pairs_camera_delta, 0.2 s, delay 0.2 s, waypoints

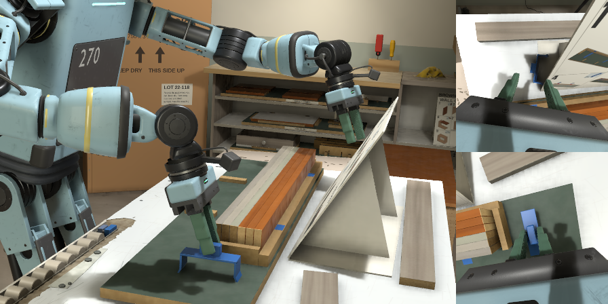R -30 154 1097, 27 95 15, -27 23 -94, 22. L 313 -39 1607, 27 96 2, -54 17 -82, 52. Base. Camera 494, 5 -97 -25

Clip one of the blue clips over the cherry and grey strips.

R: position x=+3 y=-56 z=-12 rotation rx=+0.0 ry=-0.4 rz=+0.2 grip=-22 | L: position x=-8 y=+13 z=+16 rotation rx=-6.3 ry=-2.0 rz=+1.1 grip=-37 | base forward=-1 left=+0 turn_left=+0.0
